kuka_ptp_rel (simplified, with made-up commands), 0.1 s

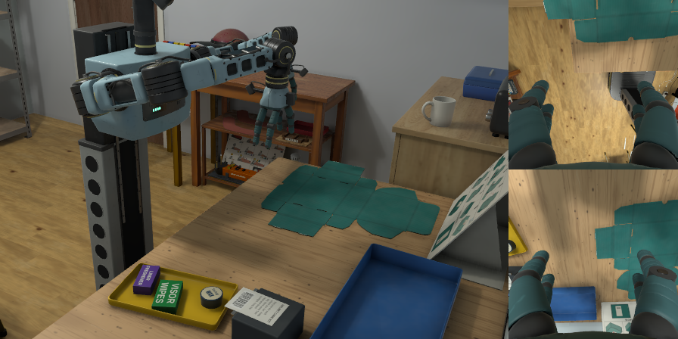R joints 108 9 -90 72 106 -98 -26, 492 7 290, 0 0 -100, 0 100 0, 112, tips 19 -66 131, 19 66 131, -19 66 131, -19 -66 131. L joints -60 75 83 130 99 -112 118, 300 406 249, 0 0 -100, 0 -100 0, 112, tips 19 66 131, 19 -66 131, -19 -66 131, -19 66 131. Torso joints 639. Base. Camera 1123 -1172 798, -46 78 -42, 86 52 3

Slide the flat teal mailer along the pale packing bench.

L: PTP_REL {A1 -0.01, A2 0.06, A3 -0.01, A4 0.00, A5 0.01, A6 0.01, A7 0.06}
SET_base({forward -3.4, left 19.6, turn_left 0.11})
